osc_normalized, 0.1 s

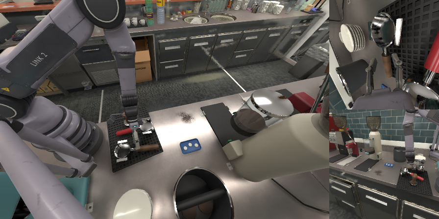R 123 -271 76, -51 -38 -77, 37 71 -60, 40. Camera 43 -463 557, 51 30 -81, 50 -86 0

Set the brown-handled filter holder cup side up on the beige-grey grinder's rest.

[-0.007, -0.006, -0.028, -0.003, -0.009, -0.059, 0.13]
